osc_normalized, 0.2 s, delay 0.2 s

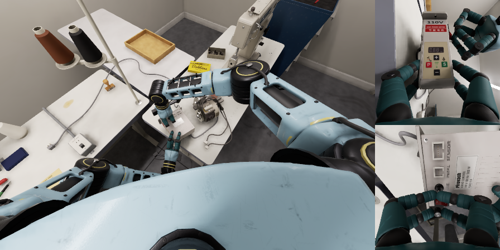R 457 31 102, 2 2 -100, -94 -35 -3, 0, tips 19 -8 109, 19 6 106, -19 13 109, -19 -13 109. L 365 -4 67, 93 -38 5, -5 -1 100, 49, tips 19 30 131, 19 -35 131, -19 -35 131, -19 30 131. Base. Head -12 65. Camera 115 -12 715, 42 -9 -90, -21 -98 0

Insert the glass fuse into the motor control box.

[0.009, -0.042, 0.035, 0.000, 0.000, 0.000, 1.00, 0.000, 0.000, 0.000, 0.000, 0.000, 0.000, 0.000, 0.000, 0.000, 0.000, 0.000, 0.000, 0.000, 0.002, 0.001, 0.000, 0.000, 0.000, 0.40, 0.000, 0.000, 0.000, 0.000, 0.000, 0.000, 0.000, 0.000, 0.000, 0.000, 0.000, 0.000, 0.000, 0.000, 0.000, 0.000, 0.000]
